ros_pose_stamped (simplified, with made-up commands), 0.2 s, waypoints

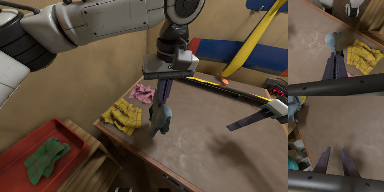R 353 -387 914, -2 50 -87, 33 -82 -47, 34. L 380 -60 1046, 0 0 -100, -12 99 0, 3. Base. Head 0 45. Camera 152 0 1307, 71 0 -71, 0 -100 0
right_pose: {position: {x: 0.3527, y: -0.3873, z: 0.9137}, orientation: {x: -0.952, y: -0.164, z: -0.034, w: 0.254}}
right_gripper: {position: 0.0342}
left_pose: {position: {x: 0.3797, y: -0.0600, z: 1.0458}, orientation: {x: 0.061, y: -0.998, z: -0.001, w: 0.000}}
left_gripper: {position: 0.0033}
base: {forward: 0.0000, left: 0.0000, turn_left: 0.000}
head: {pan: 0.002, tilt: 0.786}

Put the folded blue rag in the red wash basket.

right_pose: {position: {x: 0.3525, y: -0.3876, z: 0.9137}, orientation: {x: -0.953, y: -0.164, z: -0.035, w: 0.254}}
left_pose: {position: {x: 0.3796, y: -0.0605, z: 1.0459}, orientation: {x: 0.062, y: -0.998, z: -0.002, w: 0.000}}
left_gripper: {position: 0.0009}
base: {forward: 0.0000, left: 0.0000, turn_left: 0.072}
head: {pan: 0.005, tilt: 0.785}
